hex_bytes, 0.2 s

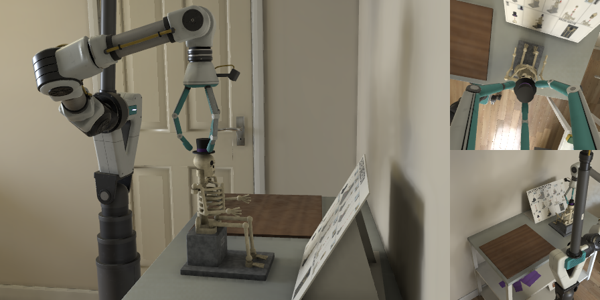R -58 178 1204, 0 100 0, -49 0 -87, 51, tips 0 -32 199, 28 17 199, -28 16 199. Camera 485, 0 16 99, 100 3 0

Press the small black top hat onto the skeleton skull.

7FD801705800800800A0E80078480185B832801793835800
